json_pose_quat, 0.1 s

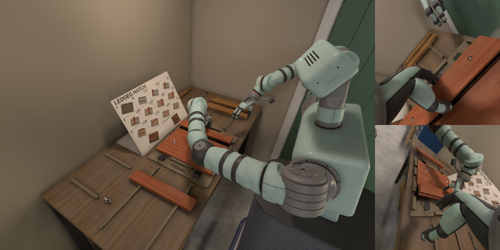R 388 -255 121, 0 0 -100, 65 76 0, 64, tips 12 1 104, 18 77 105, 3 78 105. L 541 -134 54, 0 11 -99, 2 99 11, 53, tips 14 -8 105, 18 -73 106, 3 -73 105. Base. Camera 191 628 713, 41 -68 -60, -85 -52 1
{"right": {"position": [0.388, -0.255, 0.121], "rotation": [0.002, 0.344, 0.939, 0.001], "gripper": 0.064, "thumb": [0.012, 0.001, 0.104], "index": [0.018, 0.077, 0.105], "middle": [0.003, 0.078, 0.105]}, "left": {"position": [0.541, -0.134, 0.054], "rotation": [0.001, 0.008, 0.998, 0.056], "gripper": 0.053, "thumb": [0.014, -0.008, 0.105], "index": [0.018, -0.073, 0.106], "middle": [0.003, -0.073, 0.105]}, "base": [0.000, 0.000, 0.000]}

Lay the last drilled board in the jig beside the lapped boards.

{"right": {"position": [0.389, -0.255, 0.121], "thumb": [0.013, 0.001, 0.104], "middle": [0.003, 0.079, 0.105]}, "left": {"position": [0.541, -0.135, 0.041], "gripper": 0.038, "thumb": [0.014, -0.026, 0.102], "index": [0.017, -0.061, 0.105], "middle": [0.004, -0.066, 0.104]}}
